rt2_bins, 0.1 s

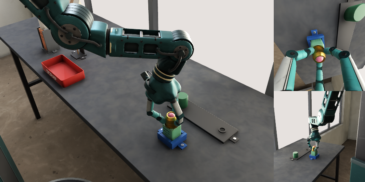R 473 -138 94, 21 -7 -97, 93 -29 23, 32, tips 0 -25 152, 19 11 152, -22 13 153. Base. Camera 206 -698 667, 23 77 -60, 94 -33 -6

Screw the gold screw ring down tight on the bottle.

0 128 128 128 128 128 91 226 128 128 128 128 128 128 128 128 128 128 128 128
